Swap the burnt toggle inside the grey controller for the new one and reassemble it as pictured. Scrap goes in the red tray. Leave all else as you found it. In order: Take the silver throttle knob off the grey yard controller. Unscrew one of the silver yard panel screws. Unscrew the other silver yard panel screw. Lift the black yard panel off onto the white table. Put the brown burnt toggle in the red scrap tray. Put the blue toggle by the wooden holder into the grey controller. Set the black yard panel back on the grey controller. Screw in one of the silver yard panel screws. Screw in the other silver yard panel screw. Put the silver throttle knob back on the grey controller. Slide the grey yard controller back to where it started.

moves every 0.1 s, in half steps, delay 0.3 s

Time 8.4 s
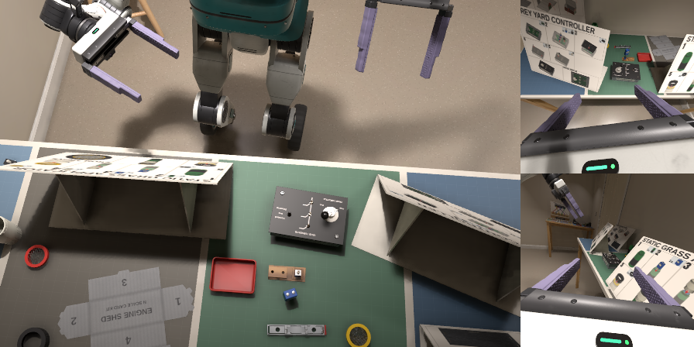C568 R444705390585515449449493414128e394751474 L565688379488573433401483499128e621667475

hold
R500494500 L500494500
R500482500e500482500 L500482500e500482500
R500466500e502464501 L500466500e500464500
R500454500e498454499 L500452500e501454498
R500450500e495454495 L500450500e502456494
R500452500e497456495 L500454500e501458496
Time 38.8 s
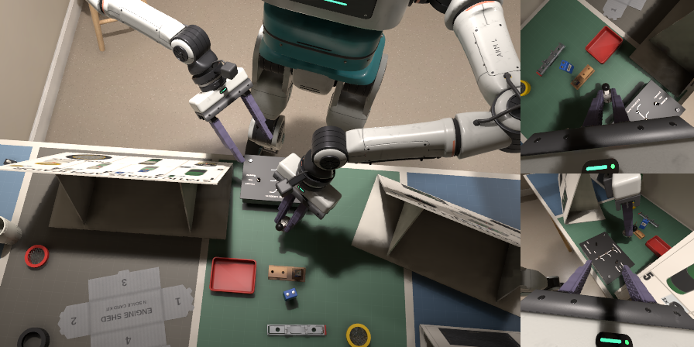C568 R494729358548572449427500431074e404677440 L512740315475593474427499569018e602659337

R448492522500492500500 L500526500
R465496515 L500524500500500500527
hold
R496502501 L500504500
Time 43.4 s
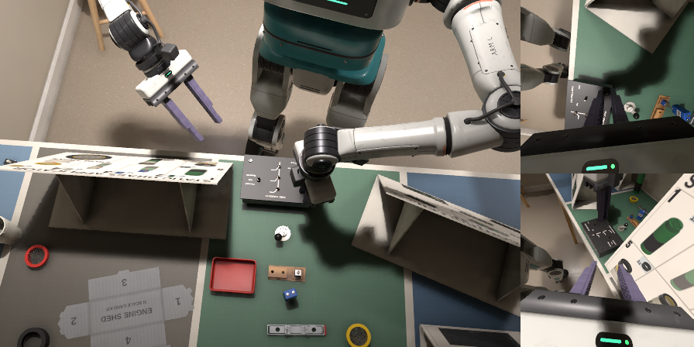C568 R471726367553572455435500424050e403667465 L526744333500600500526500403008e599657337

hold
L500500500500496500500
L500500500500480500500
L500500500500458500500
L500500500500428500500
L500500500500400500500e496488501
L500500500500386500500
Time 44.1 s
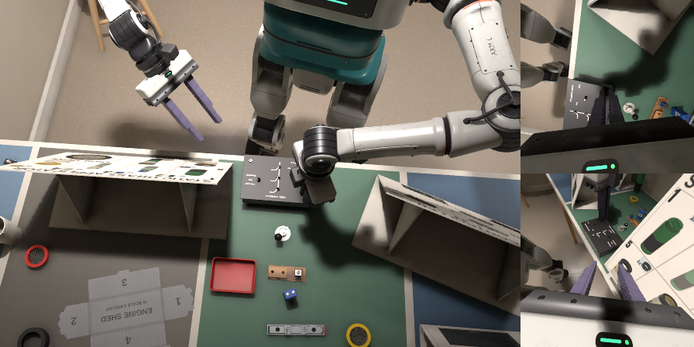C568 R471726367553572455435500424050e403667465 L526744333500600500529500404007e598656337

L500500500500382500500
L500500500500382500500
L500500498500382500500
L502500498500382500500
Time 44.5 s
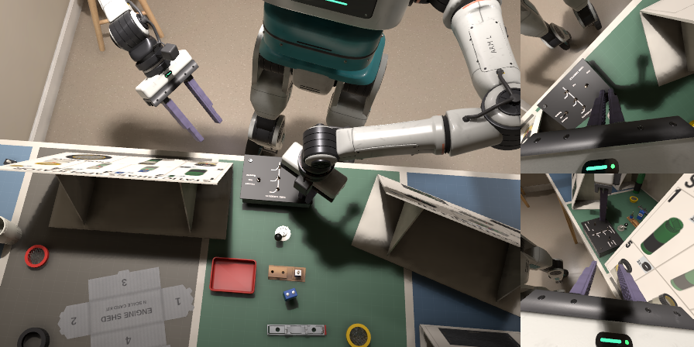C568 R471726367553572455435500424050e403667465 L526744334500600500585500447007e598655337

L502500498500380500500e498486502
L502500500500380500500
L502500500500380500500
L502500500500382500500
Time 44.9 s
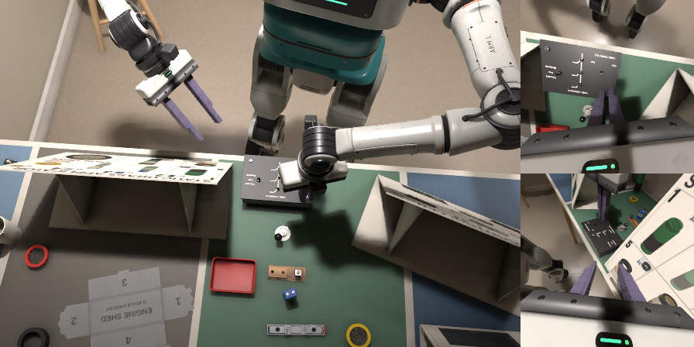C568 R471726367553572455435500424050e403667465 L526744334500600500598500522007e598655337

L502500500500382500500
L500500500500380500500
L500500500500380500500e496488501
L500500500500382500500
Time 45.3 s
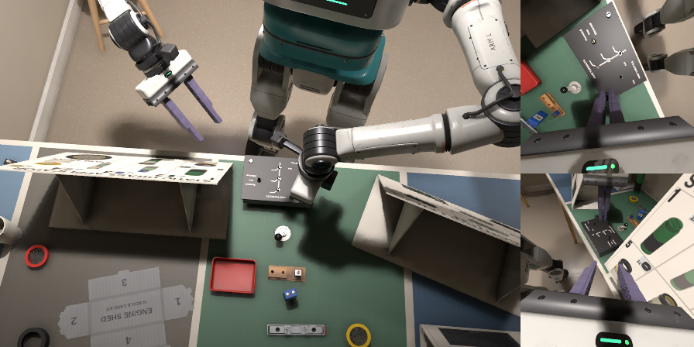C568 R471726367553572455435500424050e403667465 L526744333500600500533500594007e597653337

L500500502500382498500
L500500502500380498500e493484503
L500500502500380500500
L500500502500382500500
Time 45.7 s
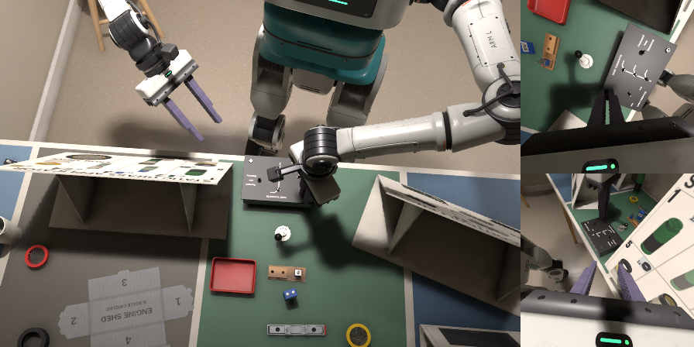C568 R471726367553572455435500424050e403667465 L526744333500600500447500585007e597651337

L498500502500382500500
L498500502500380500500
R500500500 L498500502500382500500e493484503
L498500502500384500500
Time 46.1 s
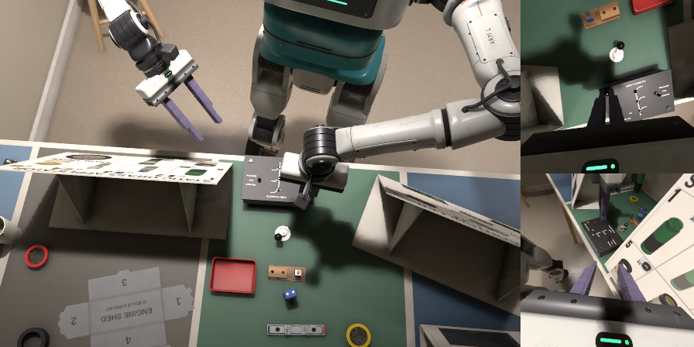C568 R471726367553572455435500424050e403667465 L526744333500600500401500511007e596648338

L498500502500390500510
L496500501500414502508
L496500501500446502500
L498500500500490500500
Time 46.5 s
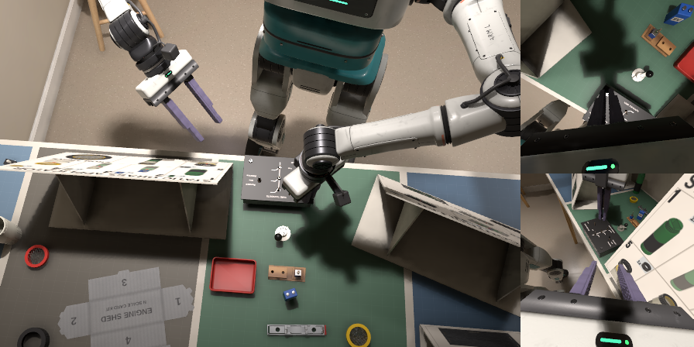C568 R471726367553572455435500424050e403667464 L526744333500600500422500438007e595645338

L500500500500532500500
L500500500500572500500
L500500500500600500500
L500500498500614500500e504508499
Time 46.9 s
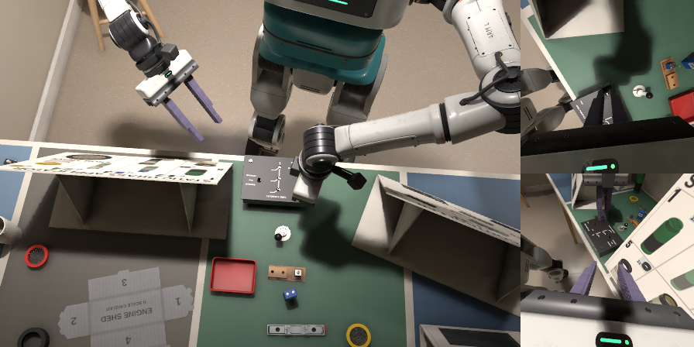C568 R471726367553572455435500424050e403667465 L526744334500600500463500407015e594644339

L500500498500618500500
L500498500500620500500
L500500500500620500500
L500502500500620500500
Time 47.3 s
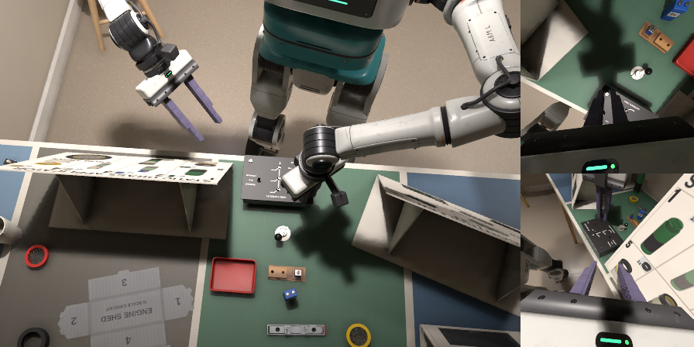C568 R471726367553572455435500424050e403667464 L526744333500600500413500451015e595646338

L500500500500618500500e502506498
L500500500500618500500
L500500500500620500500
L500500500500620500500
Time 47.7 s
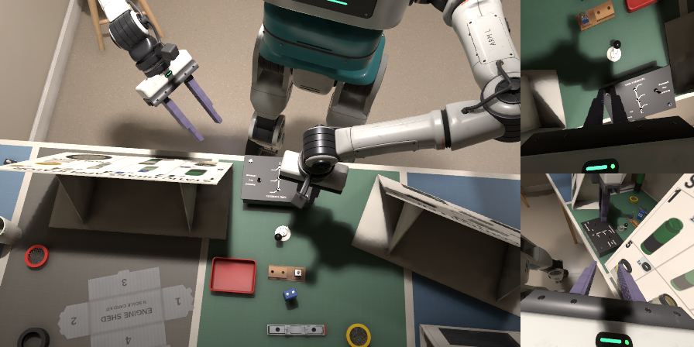C568 R471726367553572455435500424050e403667465 L526743333500600500408500538015e596650337

L500500500500618500500
L500500500500618500500e502502500
L500500500500620500500
L500500500500620500500
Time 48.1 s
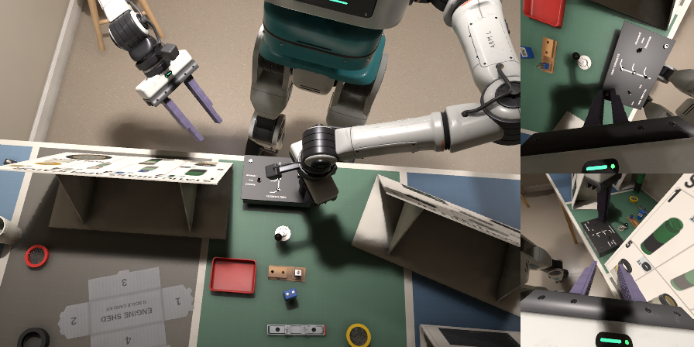C568 R471726367553572455435500424050e403667464 L526743333501600500472500596015e597651337

L500500500502618500500
L500500500500618500500
L500500500500620500500e498502500
L500500500500620500500
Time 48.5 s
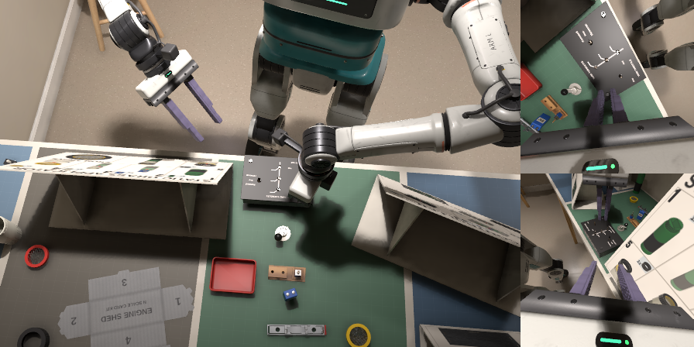C568 R471726367553572455435500424050e403667465 L526743333500600500558500582015e597653337

L500500500500618500500
L502502500500618500500
L500500500500618500500
L500500500500618500500e498500500
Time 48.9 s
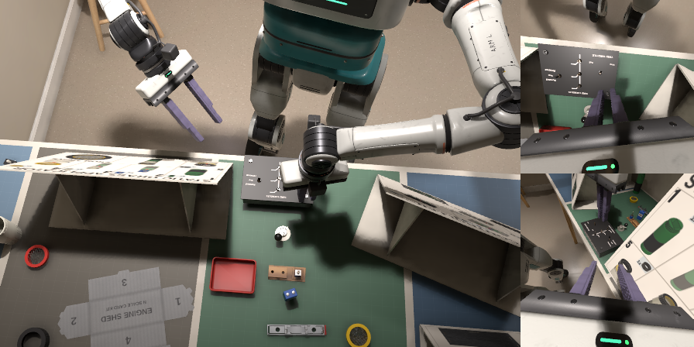C568 R471726367553572455435500424050e403667465 L526743333500600500600500506015e598654337

L500500500500610500484
L500500500498586500500
L500500500498556500500
L500500500500528500500
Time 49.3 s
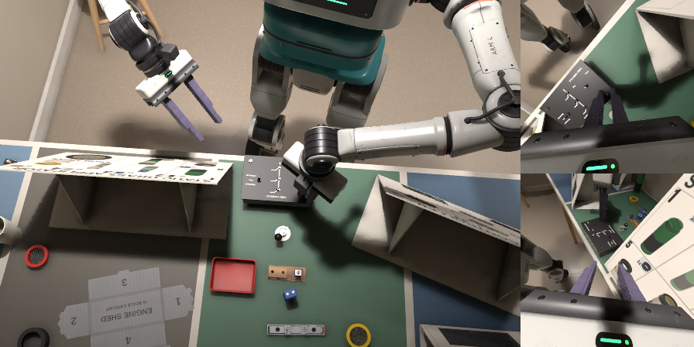C568 R471726367553572455435500424050e403667465 L526744333500600500567501426015e599656337

hold
hold
L500500500500500500500
hold
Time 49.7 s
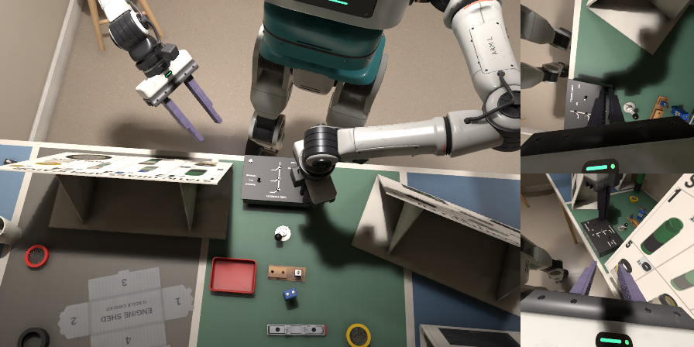C568 R471726367553572455435500424050e403667464 L526744333500600500527500404007e599656337

hold
L500500500500480500500
L500500500500456500500
L500500500500426500500
L500500500500402500500
L500500500500388500500e494490501
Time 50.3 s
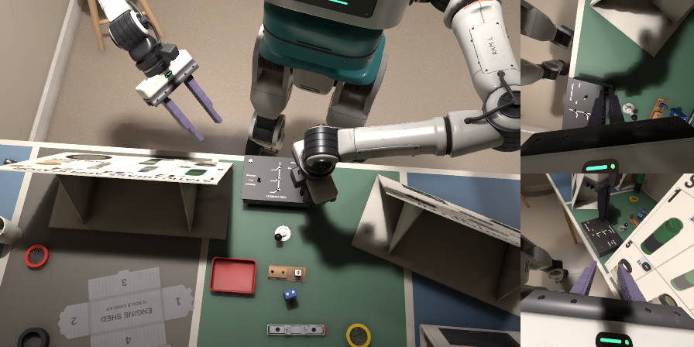C568 R471726367553572455435500424050e403667464 L526744333500600500537500407007e599656337

L500500500500382500500
L500500500500380500500
L500500500500382500500
L500500500500382500500e494490501
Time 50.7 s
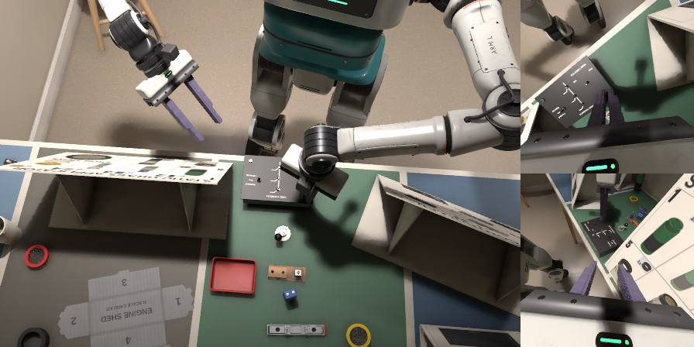C568 R471726367553572455435500424050e403667464 L526744333500600500590500457007e598655337

L498500500500380500500
L498500500500380500500
L498500500500382502500
L498500500500382502500e498488502
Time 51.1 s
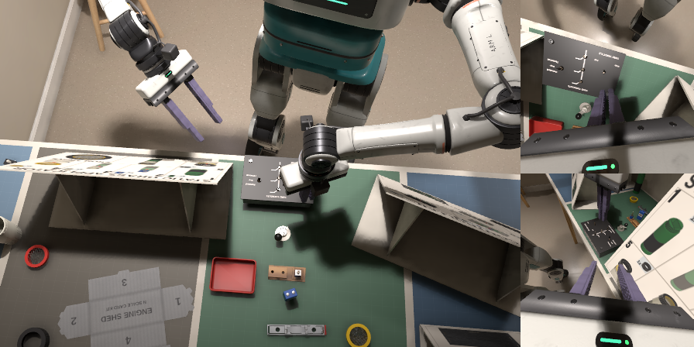C568 R471726367553572455435500424050e403667465 L526743333500600500590500543007e598654337

L498500500500380502500
L498500500500380500500
L500500500500380500500
L500500500500382500500
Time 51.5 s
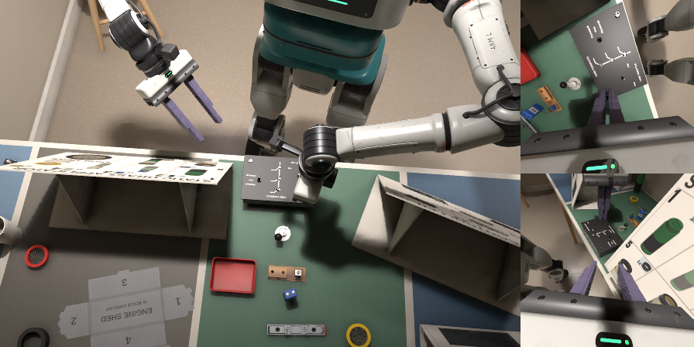C568 R471726367553572455435500424050e403667464 L526743333500600500533500594007e597652337

L500500500500382500500
L500500500500380500500e493484503
L500500500500380500500
L500500500500382500500
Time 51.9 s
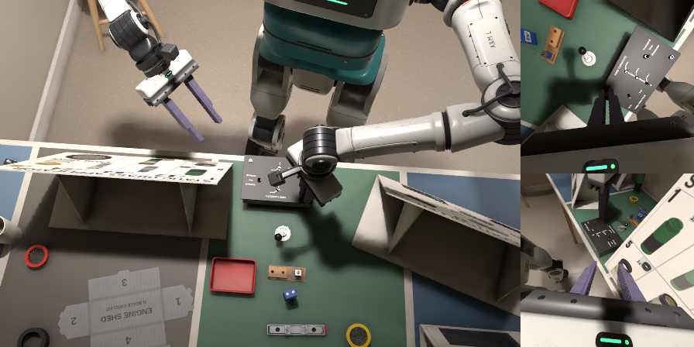C568 R471726367553572455435500424050e403667465 L526743333500600500438500578007e597651337

L500500500500382500500
L500500500500380500500
L500500500500380500500
L500500500500384498500e489480504
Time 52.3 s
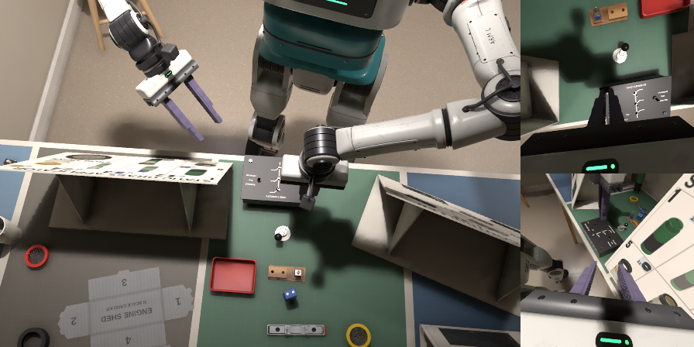C568 R471726367553572455435500424050e403667465 L526743333500600500400500500007e596648338

L500500500500390498510
L500500500500414500508
L500500500500446500500
L500500500500492500500
